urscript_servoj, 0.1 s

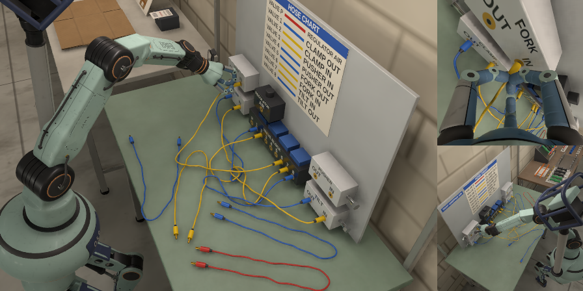R joints -52 35 81 112 -35 -36, 518 498 155, 71 19 -68, 55 -75 38, 1, tips 0 -10 133, 5 3 129, -8 6 134. Torso joints 221. Base. Camera 447 -811 1105, 1 72 -70, 100 -2 0
servoj([-0.9097, 0.6046, 1.4079, 1.9527, -0.6109, -0.6244])
rq_move(252)
set_thumb([0.000, -0.010, 0.133])
set_index([0.005, 0.003, 0.129])
set_middle([-0.008, 0.006, 0.134])
set_torso([0.221])
set_base([0.000, 0.000, 0.0000])

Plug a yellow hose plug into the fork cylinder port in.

servoj([-0.8982, 0.6271, 1.3677, 1.9707, -0.6072, -0.6536])
rq_move(255)
set_thumb([0.000, -0.001, 0.127])
set_index([0.000, 0.000, 0.126])
set_middle([0.004, -0.003, 0.124])
set_base([0.000, 0.000, -0.0002])
